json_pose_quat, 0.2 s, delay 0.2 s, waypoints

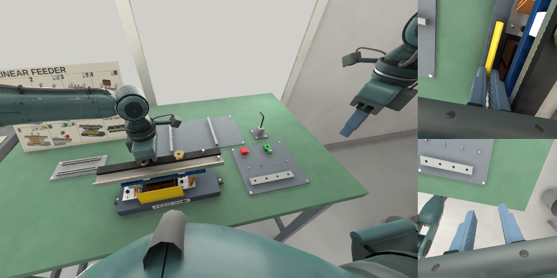R 332 -411 232, -1 1 -100, 43 -90 -1, 34. L 421 87 92, -5 -1 -100, -100 -2 5, 5. Base. Head -11 45. Camera 109 -16 488, 69 -14 -71, -19 -98 0
{"right": {"position": [0.332, -0.411, 0.232], "rotation": [0.005, -0.976, -0.219, 0.003], "gripper": 0.034}, "left": {"position": [0.421, 0.087, 0.092], "rotation": [0.021, 0.714, -0.700, -0.014], "gripper": 0.005}, "base": [0.000, 0.000, 0.000], "head": [-0.194, 0.786]}

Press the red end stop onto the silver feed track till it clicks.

{"right": {"position": [0.332, -0.410, 0.231]}, "left": {"rotation": [0.072, 0.711, -0.696, -0.063], "gripper": 0.008}, "head": [-0.191, 0.784]}
